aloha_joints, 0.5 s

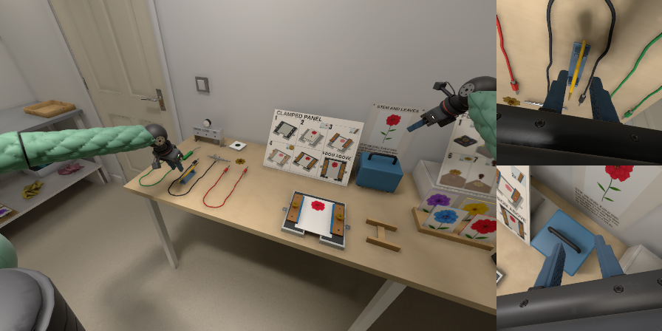R joints 69 25 -38 64 61 -80 149, 1097 -228 309, 47 38 -80, 77 -62 16, 40. L joints 84 85 -97 105 76 -58 27, 699 655 101, 34 2 -94, -6 100 0, 31. Torso joints 704. Base. Head 25 35. Camera 143 41 660, 74 34 -58, 42 -91 0
[1.462, 1.490, -1.701, 1.830, 1.335, -1.021, 0.474, 0.28, 1.211, 0.433, -0.669, 1.118, 1.073, -1.391, 2.592, 0.37, 0.704, 0.000, 0.000, 0.000, 0.437, 0.612]

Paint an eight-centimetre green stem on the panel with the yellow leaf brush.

[1.402, 1.422, -1.755, 1.750, 1.225, -0.817, 0.551, 0.28, 1.209, 0.435, -0.668, 1.123, 1.073, -1.391, 2.594, 0.37, 0.705, 0.000, 0.000, 0.000, 0.437, 0.612]
